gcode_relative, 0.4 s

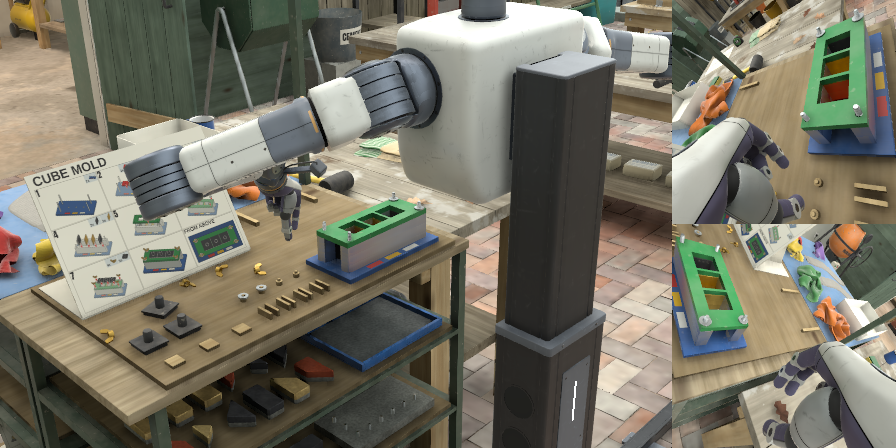R 398 -376 203, 0 0 -100, 74 67 0, 35, tips 15 22 125, 24 71 125, 6 72 125, -10 40 66, -22 39 60. L 434 120 135, 0 -1 -100, -60 80 -1, 19, tips 15 -23 124, 15 -70 125, 6 -43 74, -10 -40 66, -22 -39 60. Base. Camera -837 1092 861, 69 -59 -41, -67 -75 -4

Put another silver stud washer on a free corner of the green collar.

T1 G91 G1 X0.0 Y0.0 Z0.0 A0.0 B0.0 C0.0 S34.9
T2 G91 G1 X10.9 Y59.8 Z-49.0 A0.0 B0.0 C0.0 S18.6
